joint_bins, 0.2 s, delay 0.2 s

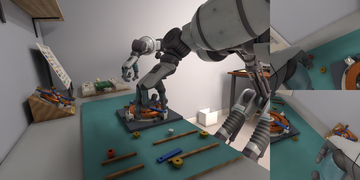R joints 143 78 -108 126 76 -57 32, 639 -316 124, 0 0 -100, 94 35 0, 11, tips 24 36 133, 26 81 135, 9 54 93. L joints 146 47 -117 121 61 -74 96, 715 160 105, 0 -1 -100, -96 -27 0, 64, tips 21 0 153, 21 -115 154, 9 -55 93. Torso joints 362. Base. Camera 923 626 313, -30 -92 -25, -94 33 -9

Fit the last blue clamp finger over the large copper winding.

128 128 128 128 128 128 128 23 128 128 128 128 128 128 128 128 128 128 151 129 124 129 139 97 138 128 128 128 128 128 128 128 128 128 128 128 128 128
